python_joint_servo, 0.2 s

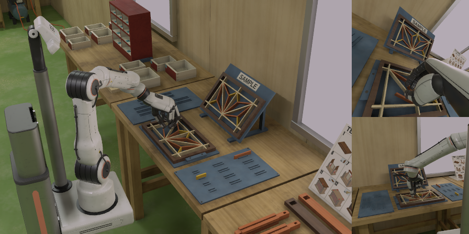R joints -49 -5 124 -68 64 80, 470 264 55, 10 -3 -99, 94 -33 11, 9, tips 21 52 176, 33 82 178, 8 82 177, -14 60 82, -32 58 75. Torso joints 329. Base. Camera -160 -1535 1233, 30 80 -51, 93 -36 -2
arm.servo_j([-0.863, -0.081, 2.163, -1.194, 1.120, 1.392])
arm.gripper.move(0.009)
arm.move_thumb(0.021, 0.052, 0.176)
arm.move_index(0.033, 0.082, 0.178)
arm.move_middle(0.008, 0.082, 0.177)
arm.move_ring(-0.014, 0.060, 0.082)
arm.move_little(-0.032, 0.058, 0.075)
torso.move(0.329)
base.move(0.000, 0.000, 0.000)

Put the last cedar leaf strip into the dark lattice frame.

arm.servo_j([-0.756, -0.040, 2.098, -1.196, 1.181, 1.384])
arm.gripper.move(0.010)
arm.move_thumb(0.021, 0.050, 0.176)
arm.move_index(0.034, 0.083, 0.178)
arm.move_middle(0.009, 0.082, 0.177)
arm.move_ring(-0.014, 0.057, 0.091)
arm.move_little(-0.030, 0.056, 0.082)
